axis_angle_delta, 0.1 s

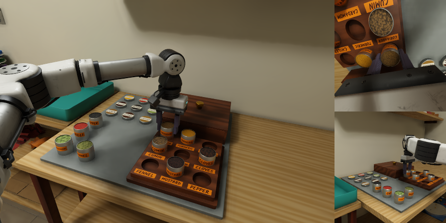R 787 -67 933, 0 -1 -100, 5 100 -1, 47. Base. Camera 242 -204 1302, 85 22 -48, 28 -96 5

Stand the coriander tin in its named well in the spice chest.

position: 0.0 0.0 -0.5; gripper: 3.1
